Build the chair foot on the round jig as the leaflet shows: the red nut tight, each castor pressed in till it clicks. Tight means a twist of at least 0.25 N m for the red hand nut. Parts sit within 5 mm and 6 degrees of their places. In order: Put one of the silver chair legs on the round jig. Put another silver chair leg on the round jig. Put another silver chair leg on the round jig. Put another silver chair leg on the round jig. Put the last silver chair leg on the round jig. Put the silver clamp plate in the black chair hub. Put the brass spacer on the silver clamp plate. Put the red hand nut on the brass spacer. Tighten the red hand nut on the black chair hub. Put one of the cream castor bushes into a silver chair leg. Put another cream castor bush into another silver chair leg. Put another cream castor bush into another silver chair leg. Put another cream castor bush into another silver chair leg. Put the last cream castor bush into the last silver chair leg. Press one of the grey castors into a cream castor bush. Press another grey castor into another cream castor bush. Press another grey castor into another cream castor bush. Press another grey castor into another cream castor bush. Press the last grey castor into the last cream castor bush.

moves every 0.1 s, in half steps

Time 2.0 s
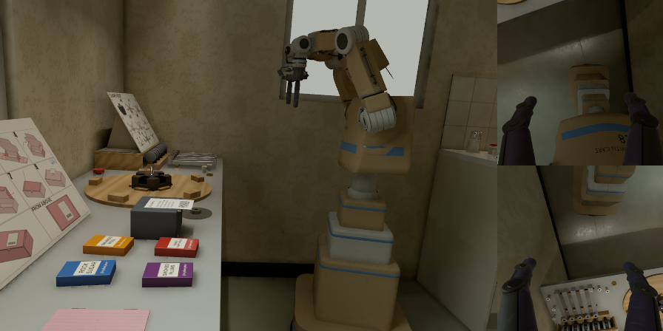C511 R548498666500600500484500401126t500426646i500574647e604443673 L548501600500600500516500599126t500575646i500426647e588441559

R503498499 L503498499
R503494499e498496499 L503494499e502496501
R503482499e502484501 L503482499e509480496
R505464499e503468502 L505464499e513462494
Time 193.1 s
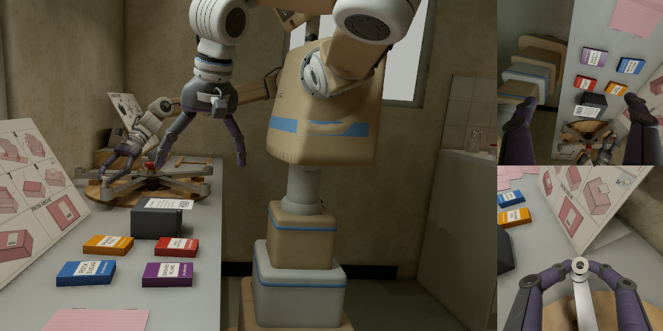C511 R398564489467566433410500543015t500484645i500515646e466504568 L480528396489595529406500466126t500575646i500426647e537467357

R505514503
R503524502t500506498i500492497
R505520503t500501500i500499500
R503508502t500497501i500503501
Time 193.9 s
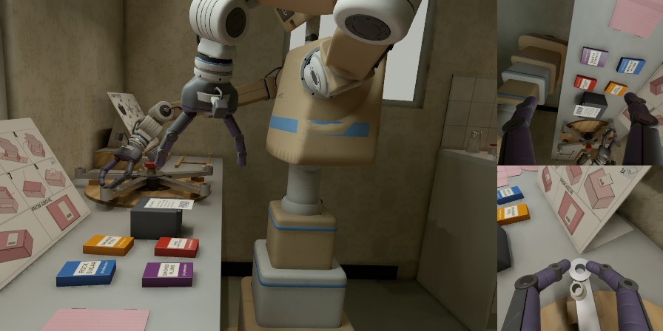C511 R399568489467566432410499543024t500476646i500517644e466506566 L480528396489595529406500466126t500575646i500426647e537467357

Ri500515502
Rt500499500i500515503
Ri500508502
R503494502i500498500
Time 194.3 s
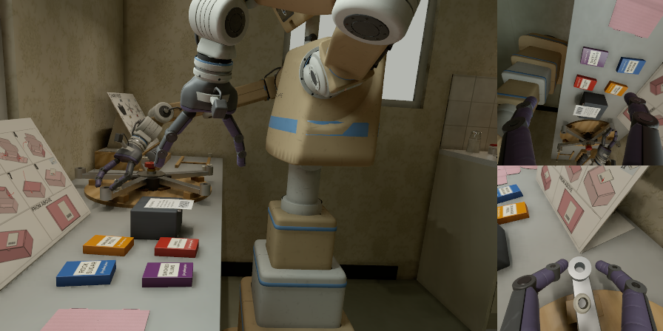C511 R398569489467566433410500543040t500474646i500531647e466506566 L480528396489595529406500466126t500575646i500426647e537467357

Ri500495500
hold
hold
hold
R504470505503502499500i500499500e490476506
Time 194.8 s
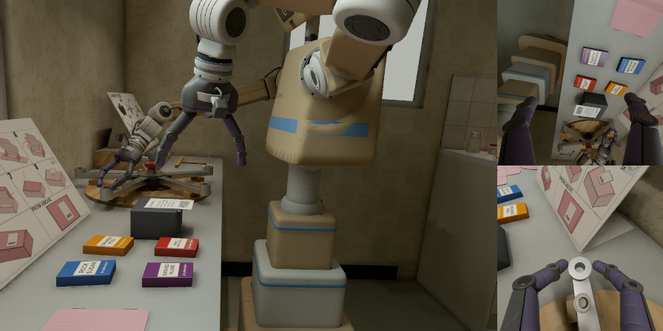C511 R398568489467566433410500543035t500474646i500526647e466506566 L480528396489595529406500466126t500575646i500426647e537467357

R505444507509504496500t500504499i500494498e486456508
R511432525521510487500t500501500i500499500e485440498
R519440543533516479500t500503500i500494499e486438480
R519462550535516479500t500499500i500501500e493448468
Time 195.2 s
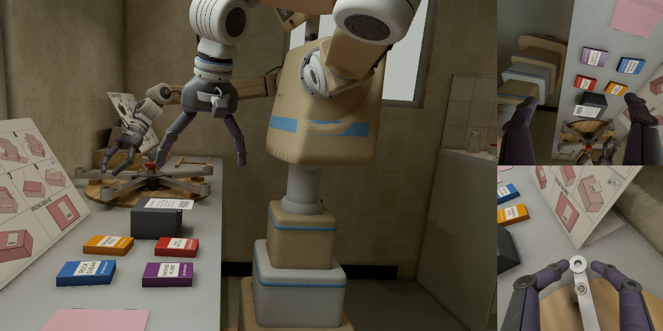C511 R400557494468577445413500550030t500476646i500523646e463496568 L480528396489595529406500466126t500575646i500426647e537467357

R521488544529512482500t500503499i500495499e494466462
R515500527518508489500t500500501i500501500e498482471
R509500512507504495500t500500501i500501501e499492481
R505498503
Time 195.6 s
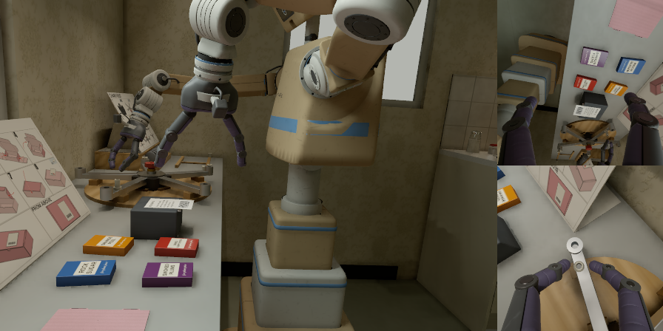C511 R402556500472586458417500555028t500477646i500521646e463492564 L480528396489595529406500466126t500575646i500426647e537467357

hold
R503498502500504500500
R506502501503522499500
R507510500505540499500e506528485
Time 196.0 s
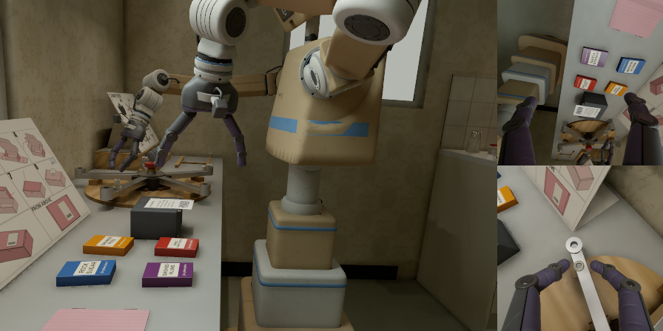C511 R402557500470587461420500560029t500477646i500523647e463492564 L480528396489595529406500466126t500575646i500426647e537467357

R505524499504540500500e508540477
R504538500503528499500e511544476
R503540502502514501500e511538485
R505538503t500507500i500493500e509532489
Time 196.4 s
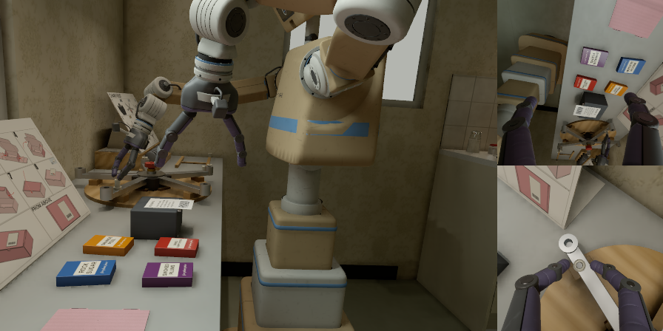C511 R402564500463588470435499576029t500477646i500523647e465501561 L480528396489595529406500466126t500575646i500426647e537467357

R503522502t500503499i500497499e506518494
Rt500506498i500492497e501506494
Rt500505500i500495500
Rt500504501i500497501
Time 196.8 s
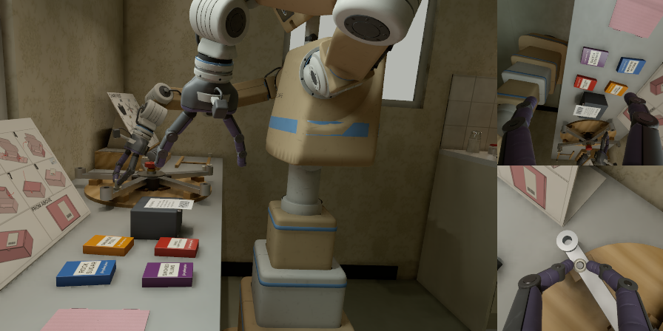C511 R403567500463588470435498576016t500484645i500516645e466503561 L480528396489595529406500466126t500575646i500426647e537467357

Rt500503501i500498501
Rt500501500i500499500
Rt500504498i500494498
Rt500507497i500490496
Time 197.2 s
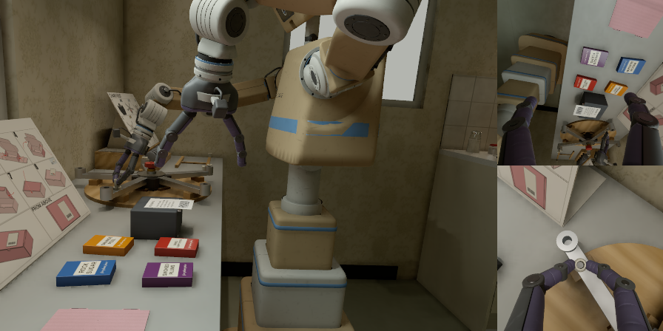C511 R402567500463588470435498576012t500486646i500515646e466503561 L480528396489595529406500466126t500575646i500426647e537467357

Rt500508497i500488495
Rt500507497
Rt500508497i500488496
hold
